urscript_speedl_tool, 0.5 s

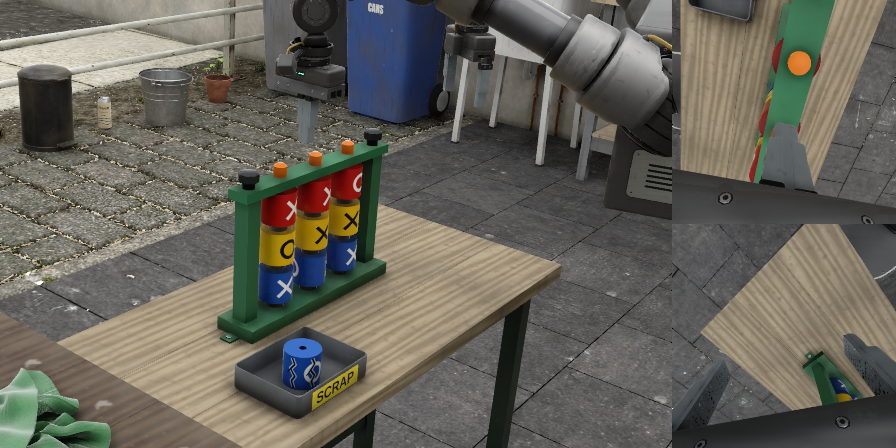R 276 456 1790, 0 100 0, 39 0 -92, 110. L -19 470 1501, 0 100 0, -79 0 61, 0. Base. Camera 783, 2 38 92, 100 -6 0

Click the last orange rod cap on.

speedl(in_tool([0.000, 0.000, 0.000, 0.00, 0.00, 0.00]), a=5) # right
rq_move(1) # right
speedl(in_tool([0.097, -0.001, 0.055, 0.00, 0.00, 0.00]), a=5) # left
rq_move(255) # left
set_base([0.000, 0.000, 0.000])
